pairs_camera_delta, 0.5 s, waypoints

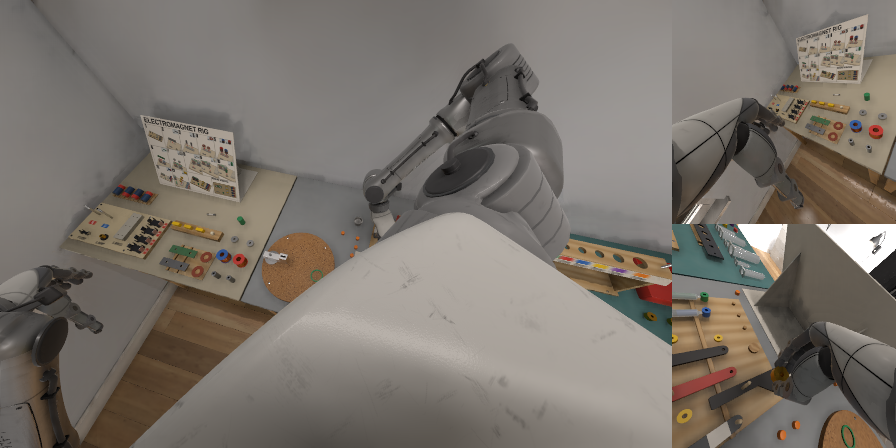R 175 61 812, 0 50 87, 35 81 -46, 19, tips 16 33 134, 27 68 136, 7 69 135, -11 47 60. L -478 146 433, 0 50 87, 70 62 -36, 104, tips 9 10 133, 25 -112 135, 6 -113 135, -11 -113 131. Base. Head -44 60. Camera 841, 0 -50 -87

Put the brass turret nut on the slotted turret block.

R: position x=-126 y=+4 z=-10 rotation rx=-0.1 ry=+6.1 rz=+11.9 grip=-15 thumb thumb_x=+0 thumb_y=+21 thumb_z=-7 index index_x=-3 index_y=-12 index_z=-4 middle middle_x=+0 middle_y=-7 middle_z=-3 ring ring_x=+0 ring_y=+0 ring_z=+0 | L: position x=+0 y=+0 z=+0 rotation rx=+0.1 ry=+0.0 rz=+0.0 | base forward=+0 left=+0 turn_left=+0.0 | head pan=+0.1 tilt=+0.0
